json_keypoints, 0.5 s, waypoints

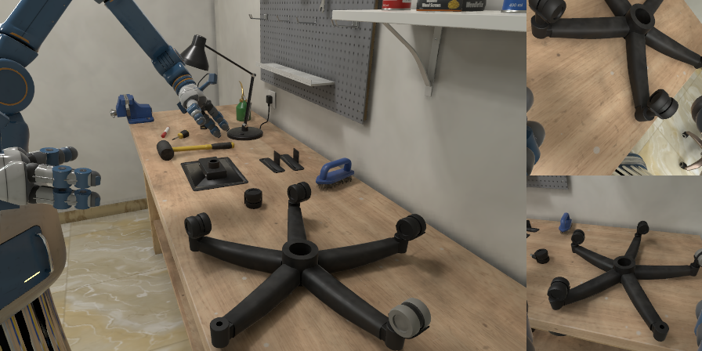R 419 -1 1224, 53 83 -17, 84 -54 -5, 115, tips 0 -72 116, 15 70 117, -15 70 117. L 356 496 1157, 71 -28 -64, 6 -89 45, 102, tips 0 63 117, 15 -62 118, -15 -62 118. Camera 883 -385 1447, -36 84 -40, 92 39 -1
{"right": {"points": [355.4, -100.9, 1244.2, 362.5, 35.5, 1227.6, 475.3, -37.6, 1221.0], "thumb": [0.0, -71.6, 115.8], "index": [15.3, 70.4, 117.4], "middle": [-15.3, 70.4, 117.4]}, "left": {"points": [270.1, 528.8, 1234.4, 359.4, 441.3, 1184.6, 352.1, 549.9, 1129.8], "thumb": [0.0, 62.8, 116.6], "index": [15.2, -61.7, 118.4], "middle": [-15.2, -61.7, 118.4]}}

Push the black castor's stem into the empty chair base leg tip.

{"right": {"points": [355.2, -100.5, 1244.3, 362.2, 35.9, 1227.6, 475.1, -37.1, 1221.1]}, "left": {"points": [334.3, 526.3, 1208.9, 426.6, 485.4, 1125.9, 369.2, 563.2, 1088.5], "thumb": [0.0, 47.4, 116.8], "index": [15.2, -49.8, 118.5], "middle": [-15.2, -49.8, 118.5]}}
